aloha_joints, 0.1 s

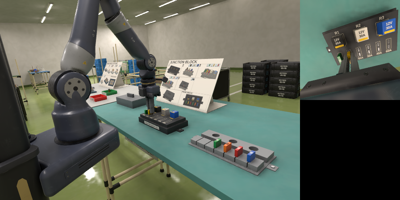R joints 20 30 113 0 38 4, 376 -114 914, 0 0 -100, -40 -92 0, 7. Torso joints 535. Base. Camera -303 -529 1173, 83 50 -25, 50 -86 -9
[0.345, 0.519, 1.965, -0.006, 0.657, 0.072, 0.07, 0.535, 0.000, 0.000, 0.000]

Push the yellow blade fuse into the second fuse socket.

[0.345, 0.562, 1.972, -0.009, 0.608, 0.075, 0.00, 0.534, 0.000, 0.000, 0.000]
